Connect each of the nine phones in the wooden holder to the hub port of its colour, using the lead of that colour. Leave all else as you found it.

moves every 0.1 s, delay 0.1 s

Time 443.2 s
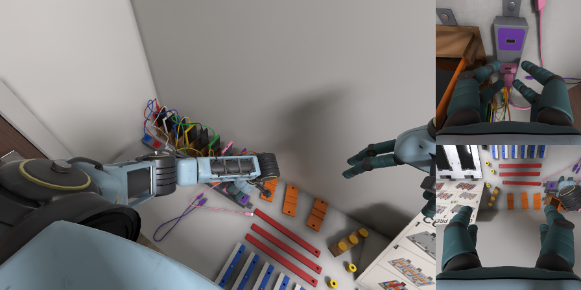C551 R579587298500600500418500557112t519434631i519566631m481566631r481434631e612547230 L515677342466592519447497415029t519528631i519482631m481486630r481515630e463604313

Lr500487495
hold
hold
hold
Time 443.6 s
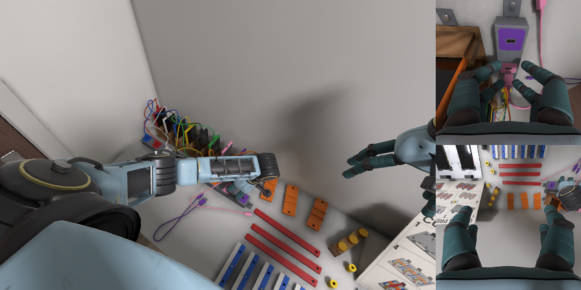C551 R579587298500600500418500557112t519434631i519566631m481566631r481434631e612547230 L515677342466592519447498415029t519528631i519482631m481487630r481515631e463604313

hold
hold
hold
L500500499
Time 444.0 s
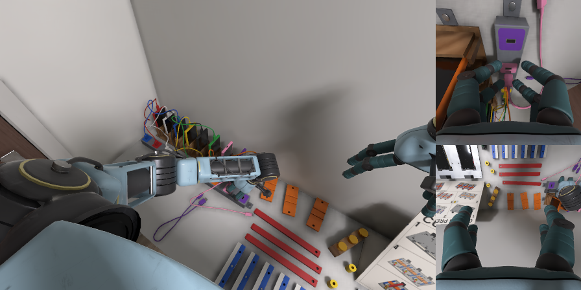C551 R579587298500600500418500557112t519434631i519566631m481566631r481434631e612547230 L515677342466592519447498415029t519528631i519482631m481487630r481515631e463604313

L501501498500501501500
L502503497500502501500
L500503498
L498503500
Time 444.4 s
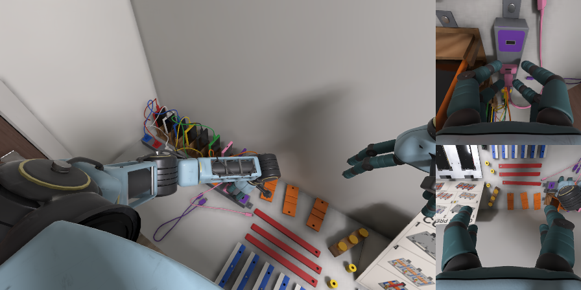C551 R579587298500600500418500557112t519434631i519566631m481566631r481434631e612547230 L516678342465592519446497416029t519528631i519482631m481487630r481515631e464605313

L498502500
L498501500
hold
hold
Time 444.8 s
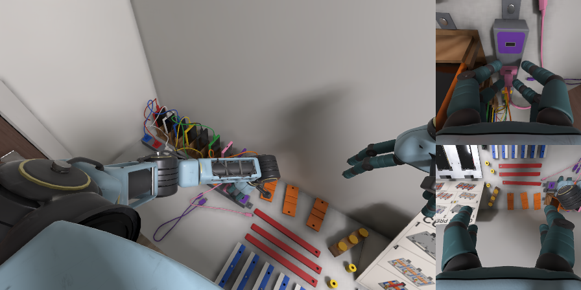C551 R579587298500600500418500557112t519434631i519566631m481566631r481434631e612547230 L516679342465592520445497416029t519528631i519482631m481487630r481515631e464605312

hold
hold
L498501499
L497502500
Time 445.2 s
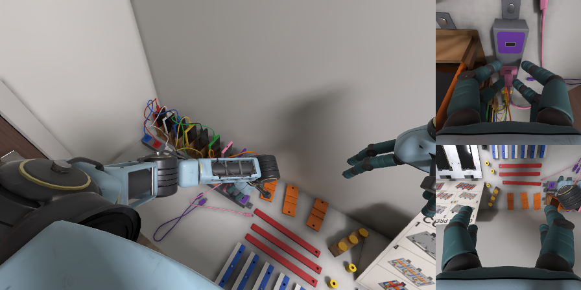C551 R579587298500600500418500557112t519434631i519566631m481566631r481434631e612547230 L515679342465592520445497416029t519528631i519482631m481487630r481515631e464605312

L497502500
L497502500
L498503500500500499500
L498503500500500498500
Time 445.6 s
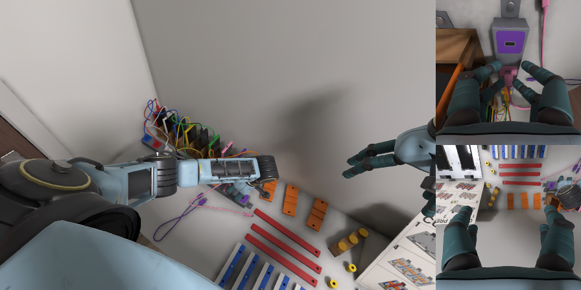C551 R579587298500600500418500557112t519434631i519566631m481566631r481434631e612547230 L515680342465592520445497416029t519528631i519482631m481487630r481515631e463605312

L499504499499500497500
L499504499
hold
hold
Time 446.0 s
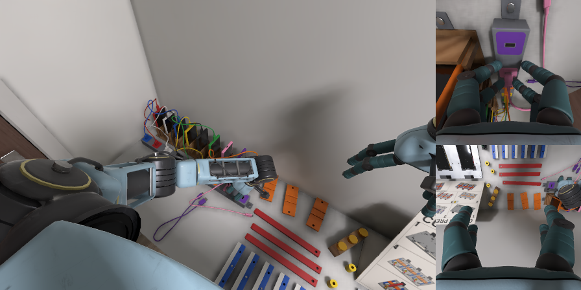C551 R579587298500600500418500557112t519434631i519566631m481566631r481434631e612547231 L515680343467593519445498416029t519528631i519482631m481487630r481514630e463605313

Li500499500
L498503499499500498500i500498500
L497505500496500493500
L496507500493500487500i500497501
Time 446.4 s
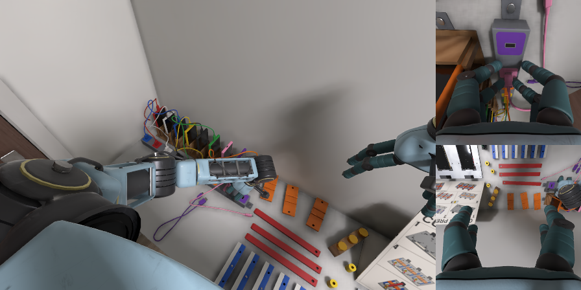C551 R579587298500600500418500557112t519434631i519566631m481566631r481434631e612547231 L515681343469593518445498416029t519528631i519482631m481487629r481514630e461605313

L496508500491500484500
L496508500491500484500i500496502
L496508500493500489500
L497506500i500500501
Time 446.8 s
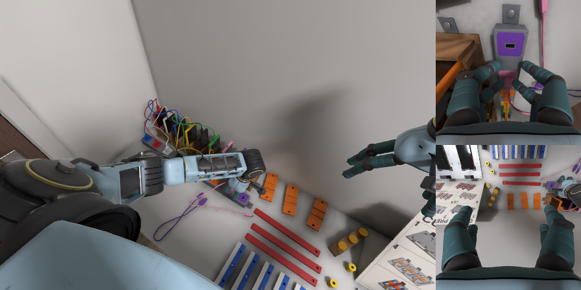C551 R579587298500600500418500557112t519434631i519566631m481566631r481434631e612547231 L515682343486599510445500416030t519528631i519482631m481486629r481514630e453605314

L498502499
L500499499i500501500
L500498499
hold
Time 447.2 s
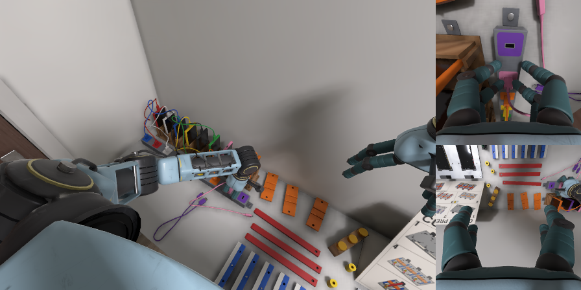C551 R579587298500600500418500557112t519434631i519566631m481566631r481434631e612547231 L514681343488599507445500416030t519528631i519482632m481486629r481514630e452605313

hold
hold
L499500499
hold
hold
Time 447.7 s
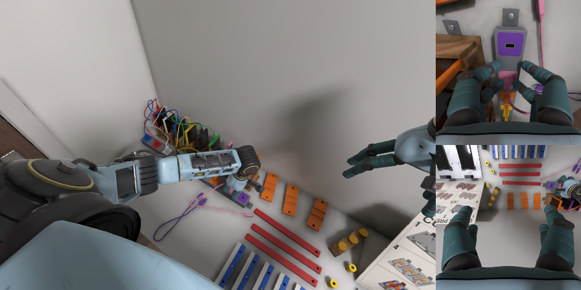C551 R579587298500600500418500557112t519434631i519566631m481566631r481434631e612547230 L514681342488599507445500416030t519528631i519482631m481486629r481514630e451605313

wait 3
Lm500493500r500507500
Lm500494499r500506499
hold
L499500499m500495500r500505500
Lm500498501r500502501
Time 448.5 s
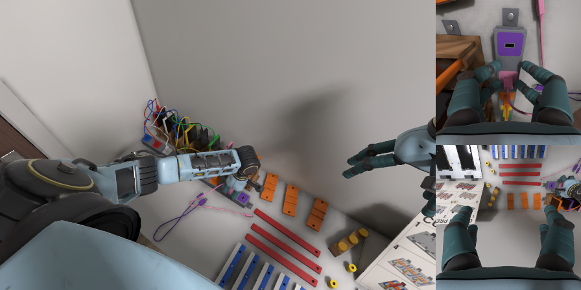C551 R579587298500600500418500557112t519434631i519566631m481566631r481434631e612547230 L514681342488599507445499416030t519528631i519482631m481480629r481520629e451605313

Lm500500502r500500501
Lr500499501
Lr500499501
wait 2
L499489497500500499500t500495500i500499499m500501500r500499500e496496505
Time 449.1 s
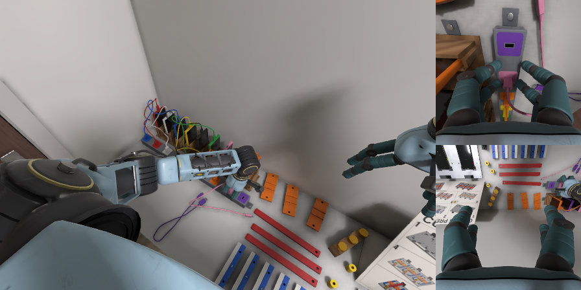C551 R579587298500600500418500557112t519434631i519566631m481566631r481434631e612547230 L514681342488599507445500416030t519528631i519482631m481480631r481520631e451605313

L499479493498500497500i500499500
L499471486494500491500t500495500
L499470479489500484500t500495500
L498476473485500477500t500499500i500502500m500502500r500498500
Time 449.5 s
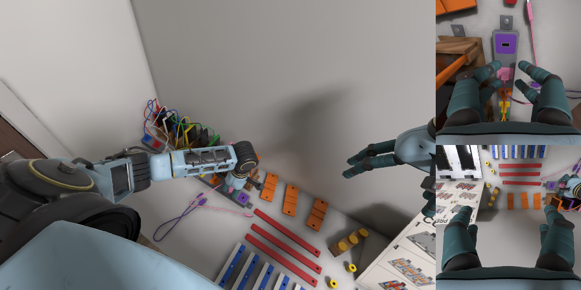C551 R579587298500600500418500557112t519434631i519566631m481566631r481434631e612547230 L514673338498600501445500416025t519522631i519481631m481481631r481519631e443603314

L498483470482499473500t500494498i500510496m500510497r500489496
L499490470481498471500t500498500i500504499m500503500r500496499
L501494473481496470500t500493498i500508497m500508497r500491497
L503499477482492470500t500501501i500494502m500495502r500506502
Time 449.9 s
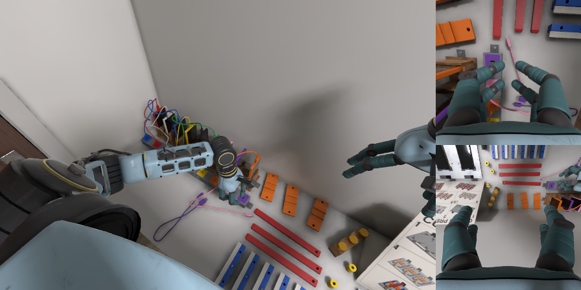C551 R579587298500600500418500557112t519434631i519566631m481566631r481434631e612547230 L515668328531593480447499415014t519518630i519487629m481486629r481513629e429602309

L505504480484487471500t500501501r500506502
L507509485487482472500
L508513489490478474500
L508516493492475475500
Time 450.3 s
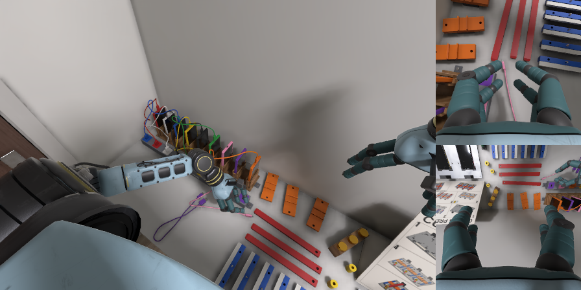C551 R579587298500600500418500557112t519434631i519566631m481566631r481434631e612547230 L519670322564572474463500407021t519519631i519482631m481482631r481518631e421605299

L508519495494474476500
L506522496496473476500
L505524497498473477500
L502523497500474480500
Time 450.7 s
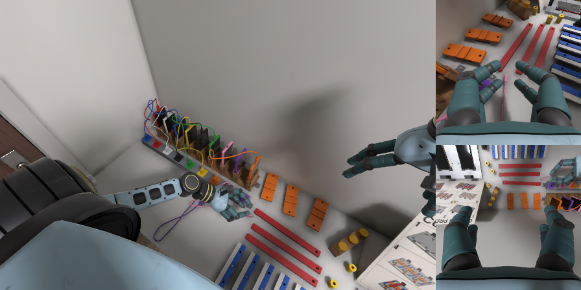C551 R579587298500600500418500557112t519434631i519566631m481566631r481434631e612547230 L522676321587548494493499400021t519519631i519481631m481481631r481519631e422612282

L501521497501478484500
L501517497501483488500
L501513497501487492500
hold
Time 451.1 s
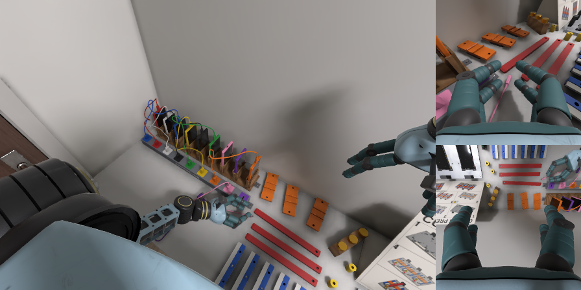C551 R579587298500600500418500557112t519434631i519566631m481566631r481434631e612547231 L523682321593533515516499401021t519519631i519481631m481481631r481519631e431618267

hold
hold
hold
L500500499500500499500
hold
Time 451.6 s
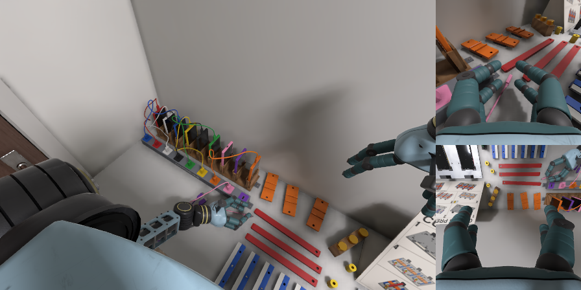C551 R579587298500600500418500557112t519434631i519566631m481566631r481434631e612547231 L523683321593532518519499402021t519519631i519481631m481481631r481519631e433618265

hold
hold
L501500500t500499500i500501500m500502500r500499500
L503501500t500496499i500507498m500507498r500494498
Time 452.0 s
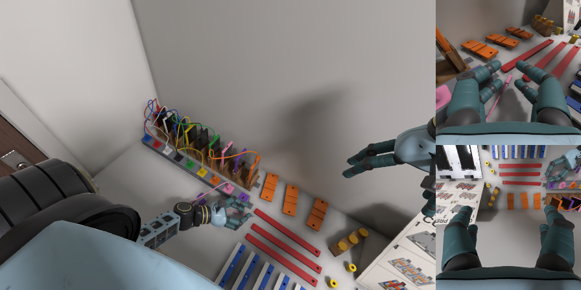C551 R579587298500600500418500557112t519434631i519566631m481566631r481434631e612547231 L523683321593531517519499402021t519519631i519481631m481482631r481519631e433618265

L506503499501499500500t500499500i500501500m500501500r500499500
L508504499t500496499i500506498m500506498r500494498
L508505499t500501501i500498501m500498501r500501501
L506505499
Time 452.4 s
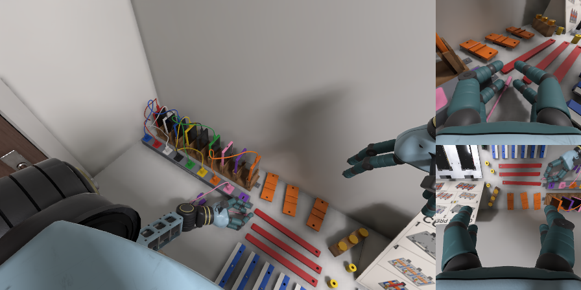C551 R579587298500600500418500557112t519434631i519566631m481566631r481434631e612547231 L526684321593531519519500402014t519516631i519485630m481486630r481515630e436619265

L504505499m500497501
L502504499i500499500
L501502497500502500500
L501501496500504500500
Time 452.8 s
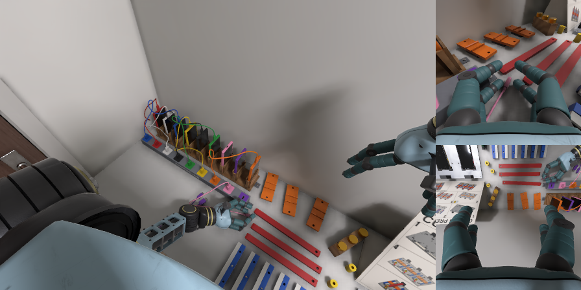C551 R579587298500600500418500557112t519434631i519566631m481566631r481434631e612547231 L527686321593531518519500402018t519517632i519483631m481483631r481516631e438619266

L501500494500508501500
L500500494500510501500
L499500494500512500500
L497501495500513500500
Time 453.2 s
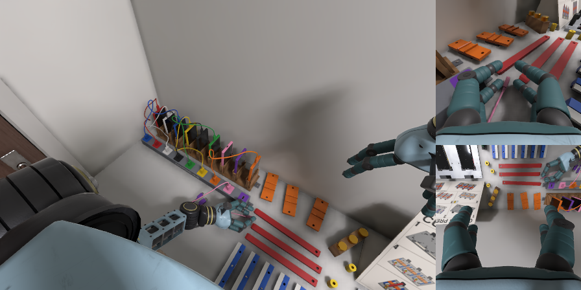C551 R579587298500600500418500557112t519434631i519566631m481566631r481434631e612547231 L527686319595531508508500400018t519517632i519483631m481483631r481517631e437619270

L496501495500514500500
L496501496500514500500
L497501496500513500500
L497501497500511500500
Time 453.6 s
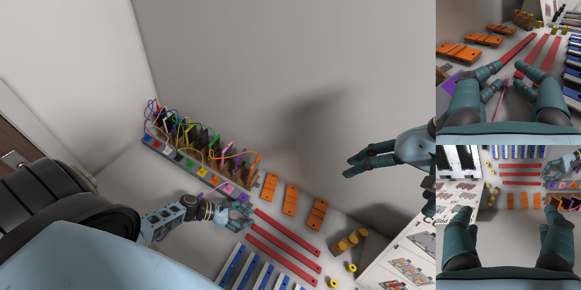C551 R579587298500600500418500557112t519434631i519566631m481566631r481434631e612547231 L526687317595531492492500400018t519517632i519483631m481483631r481517631e438619277

L498500498500508500500
L498500498500505500500
L499500499500503500500
L499501500
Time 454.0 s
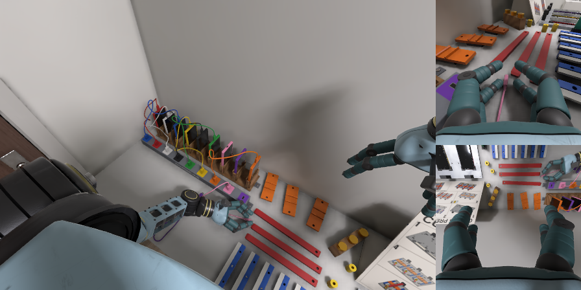C551 R579587298500600500418500557112t519434631i519566631m481566631r481434631e612547231 L526687316594531485484500401018t519517632i519483631m481483631r481517631e438619280

hold
L500500500
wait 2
Lt500494499i500504500m500505500r500495500
L500499499
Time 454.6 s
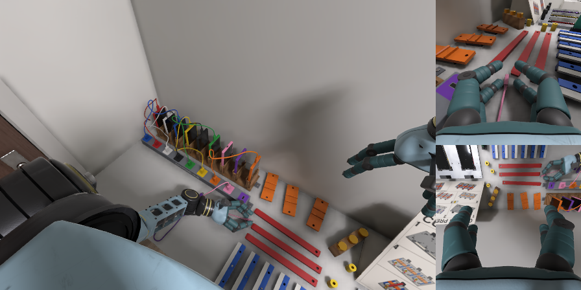C551 R579587298500600500418500557112t519434631i519566631m481566631r481434631e612547231 L526687317594531484483500401018t519517632i519483631m481483631r481517631e439619280

Lt500494500i500504500m500505500r500495500
Lt500495500i500504500m500505500r500494500
Lt500495500i500504500m500505500r500494500
Lt500495500i500504500m500505500r500494500
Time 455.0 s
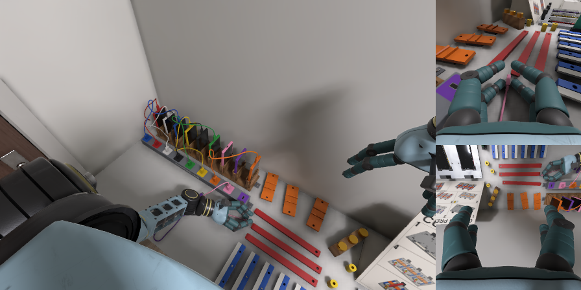C551 R579587298500600500418500557112t519434631i519566631m481566631r481434631e612547231 L526687316594531484483500401006t519510631i519488631m481489631r481511631e439619280

Lt500495500i500504500m500501499r500499499
Li500504500m500500499
Li500504500r500500499
Li500501499m500503499r500497499
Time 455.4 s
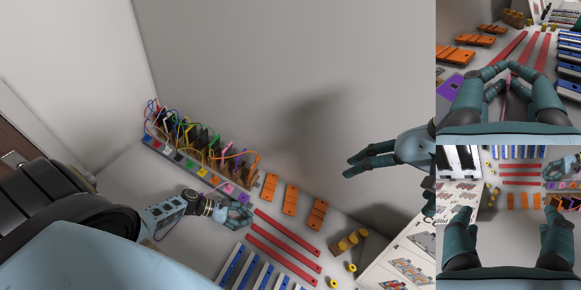C551 R579587298500600500418500557112t519434631i519566631m481566631r481434631e612547231 L526687316594531484483500401000t519505631i519491631m481489631r481511631e439619280

Lt500496498i500505498m500507498r500493498
hold
hold
Lt500510500i500494500m500509496r500492496
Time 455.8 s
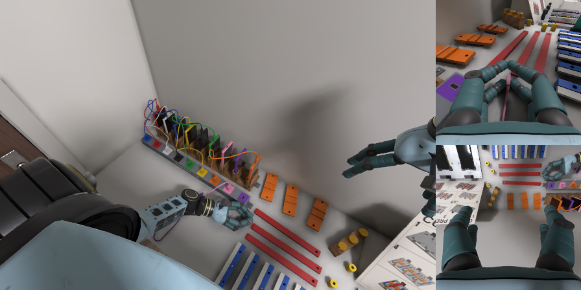C551 R579587298500600500418500557112t519434631i519566631m481566631r481434631e612547231 L526687316594531484483500401000t519504631i519492631m481490631r481510631e439619280

Lt500510499i500495499m500512495r500488495
Lt500511500i500494499
Lt500512500i500493500r500489495
Li500492501
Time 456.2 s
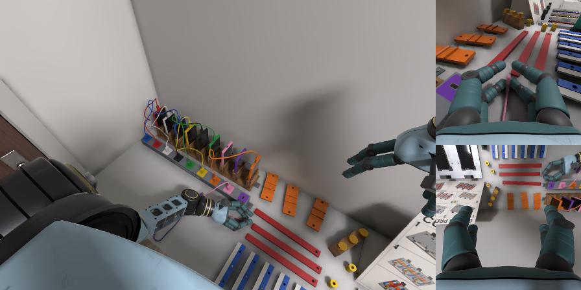C551 R579587298500600500418500557112t519434631i519566631m481566631r481434631e612547231 L526687316594531484483500401012t519515631i519487630m481491631r481509631e439619280

Li500491501
hold
hold
hold
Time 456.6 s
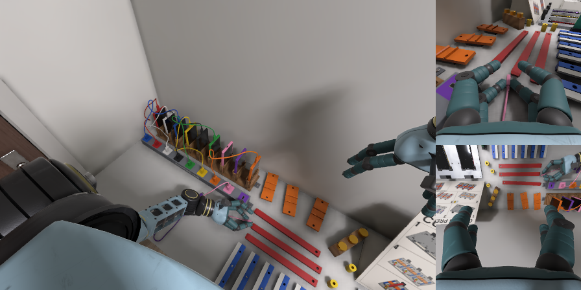C551 R579587298500600500418500557112t519434631i519566631m481566631r481434631e612547231 L526687316594531484483500401028t519523631i519478631m481491631r481509631e439619280

L498490499500502501500
L496479498501504503500
L493465499502509508500
L492455500503514512500e459480525
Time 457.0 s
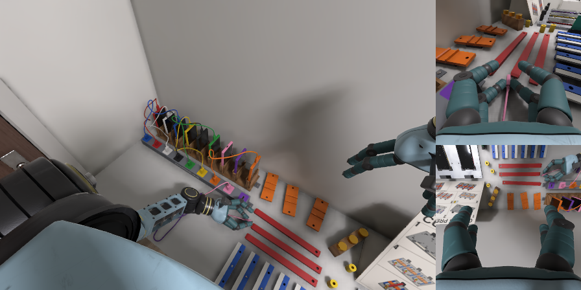C551 R579587298500600500418500557112t519434631i519566631m481566631r481434631e612547231 L525683316592534482480500402029t519523631i519477631m481491631r481509631e432617281

L492449502506519516500e463473541
L492448503508522518500
L492450506510523520500
L491453507511524520500
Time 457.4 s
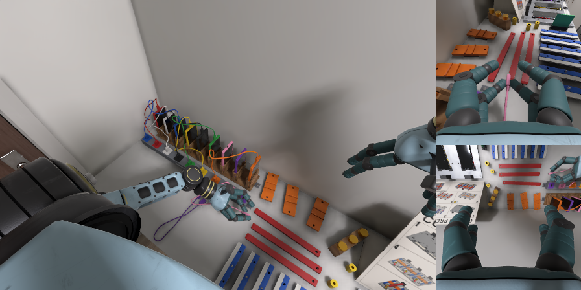C551 R579587298500600500418500557112t519434631i519566631m481566631r481434631e612547231 L522666317578553466459502409029t519523631i519477631m481491631r481509631e421607296

L491455508513525519500
L491457509514525518500
L491459511515525517500
L491462514516526515500
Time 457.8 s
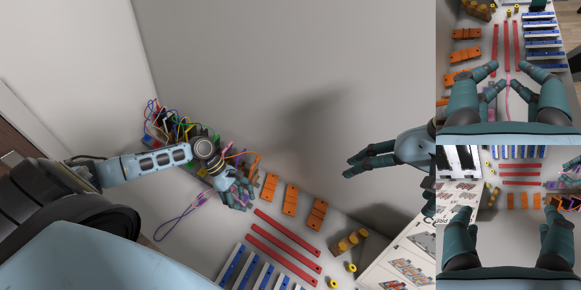C551 R579587298500600500418500557112t519434631i519566631m481566631r481434631e612547230 L518651319551574457433503425029t519523631i519477631m481491631r481509631e423599310

L490464516517526513500
L490466518518527512500
L491467520519527510500
L491469522519527508500
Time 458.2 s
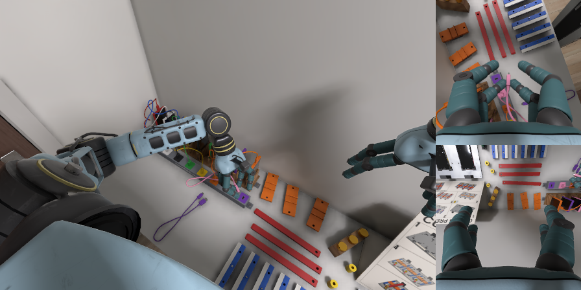C551 R579587298500600500418500557112t519434631i519566631m481566631r481434631e612547230 L514639325525589463413504451029t519523631i519477631m481491631r481509631e430593319

L490472524519528506500
L490475526519528505500
L490478528519528503500
L490482531518528501500
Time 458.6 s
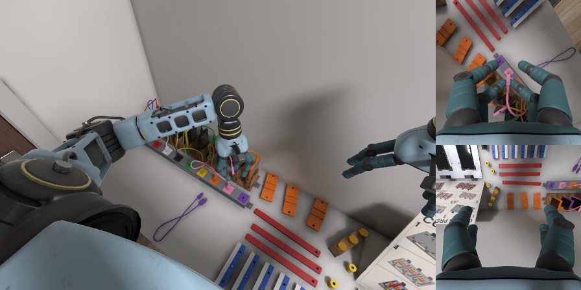C551 R579587298500600500418500557112t519434631i519566631m481566631r481434631e612547230 L511630335509598480401505484029t519523631i519477631m481491631r481509631e433587325

L491487535517529499500
L492494540516529498500
L495504547514529497500
L498514551511529496500
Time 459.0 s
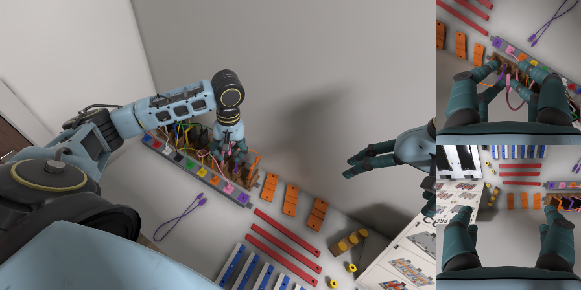C551 R579587298500600500418500557112t519434631i519566631m481566631r481434631e612547230 L508626349506600498402507520029t519523631i519477631m481491631r481509631e432583327

L500527550509526496500
L502536544507522496500
L502541532505516497500
L502540520503510498500
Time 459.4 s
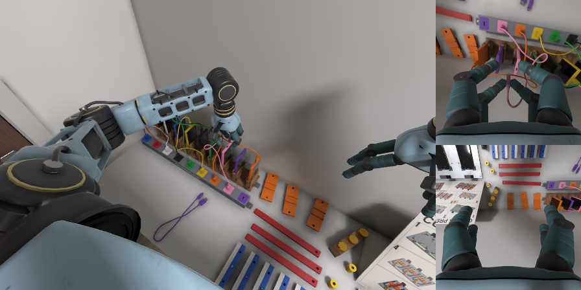C551 R579587298500600500418500557112t519434631i519566631m481566631r481434631e612547230 L508636366511599504414508550029t519523631i519477631m481491631r481509631e435584327

L501533511502505499500
L501524506
L501514502501501499500
hold
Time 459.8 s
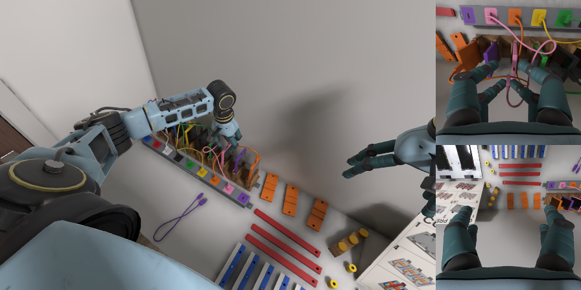C551 R579587298500600500418500557112t519434631i519566631m481566631r481434631e612547230 L509647371513599505418508556029t519523631i519477631m481491631r481509631e437587326

hold
hold
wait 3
L500498498
hold
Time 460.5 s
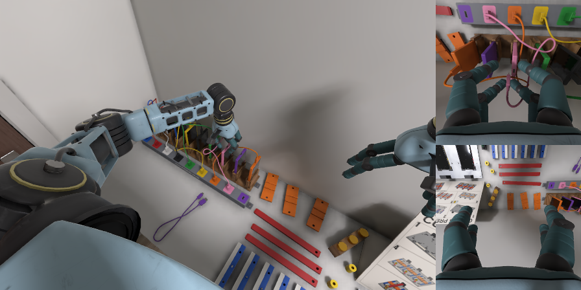C551 R579587298500600500418500557112t519434631i519566631m481566631r481434631e612547230 L509648371513599505418508556029t519523631i519477631m481491631r481509631e437587326

hold
L500499499
hold
hold
L497500498500500502500
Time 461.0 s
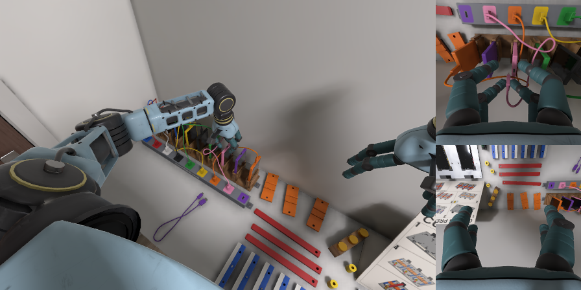C551 R579587298500600500418500557112t519434631i519566631m481566631r481434631e612547230 L509648371513599505418508556029t519523631i519477631m481491631r481509631e437587326

L494502498500500503500
L492503498499500504500
L491503498499500504500
L495502500
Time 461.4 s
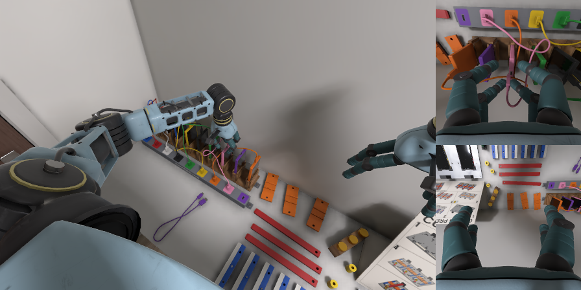C551 R579587298500600500418500557112t519434631i519566631m481566631r481434631e612547230 L506649371509599505418505556029t519523631i519477631m481491631r481509631e437587326

L498502501
hold
hold
hold
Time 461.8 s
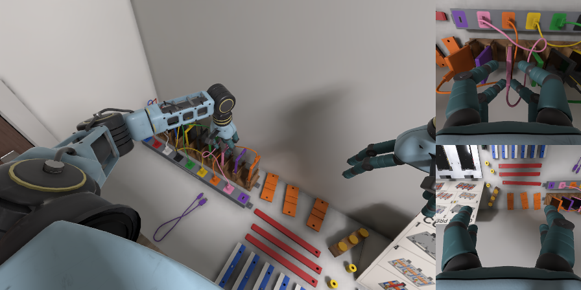C551 R579587298500600500418500557112t519434631i519566631m481566631r481434631e612547230 L506649371508600504417504556029t519523631i519477631m481491631r481509631e438587326

hold
L501500501
L503501503
L503502504
L503502503
hold
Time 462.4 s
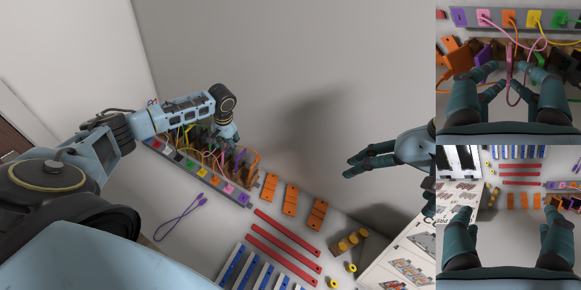C551 R579587298500600500418500557112t519434631i519566631m481566631r481434631e612547230 L507650372508600504417504556029t519523631i519477631m481491631r481509631e440587327

L500501499501500499500
L498502497505500497500
L496503495510500494500
L495504494513500491500
